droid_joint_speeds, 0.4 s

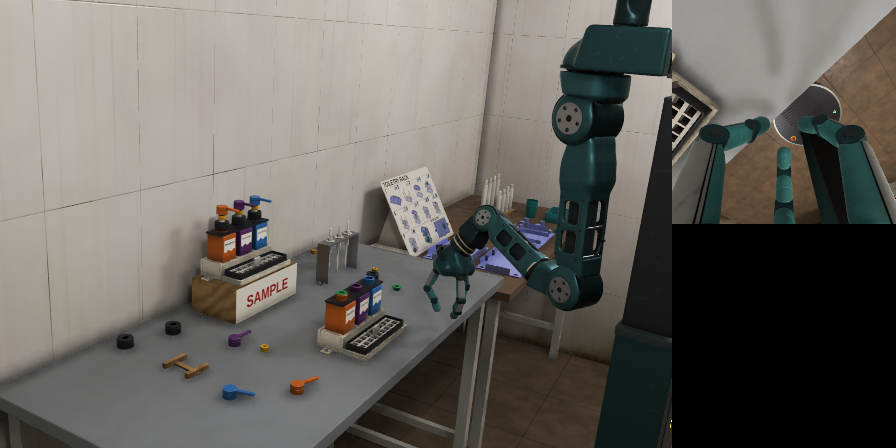R joints 21 -11 125 26 -82 142, 353 -54 61, 0 0 -100, -93 -36 0, 40, tips 0 -28 153, 24 14 153, -25 14 153. Torso joints 778. Base. Camera -328 1375 702, 57 -78 -28, -80 -60 6

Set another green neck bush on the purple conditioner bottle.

[0.00, 0.00, 0.00, 0.00, 0.00, 0.00, 0.73, 0.000, 0.000, 0.000, 0.000, 0.000, 0.000, 0.000, 0.000, 0.000, 0.000, -0.026, 0.002, -0.431]
